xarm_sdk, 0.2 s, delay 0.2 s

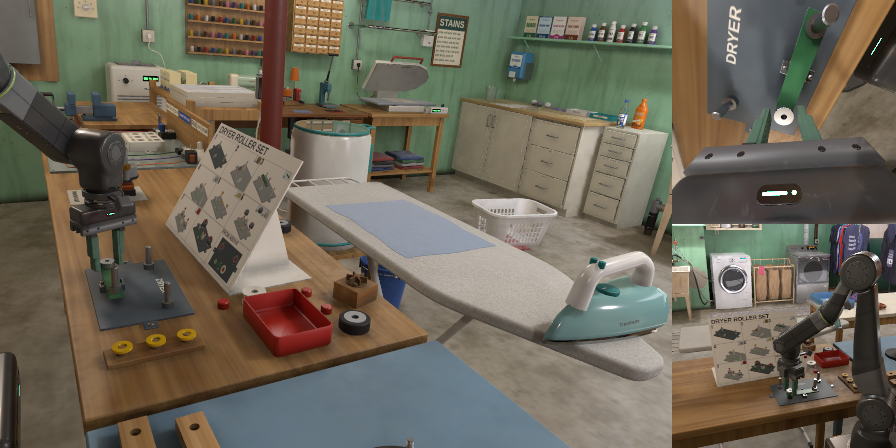R 337 206 41, 0 0 -100, -92 -39 0, 37. Base. Camera 236 -830 501, 49 81 -34, 87 -49 9
arm.set_servo_cartesian([337.3, 206.1, 41.4, -179.7, 0.2, -66.9])
arm.set_gripper_position(287)
base.move(0.0, 0.0, 0.0)

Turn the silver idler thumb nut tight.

arm.set_servo_cartesian([337.4, 206.5, 41.7, -179.9, 0.2, -17.6])
base.move(-0.2, -0.1, 0.0)
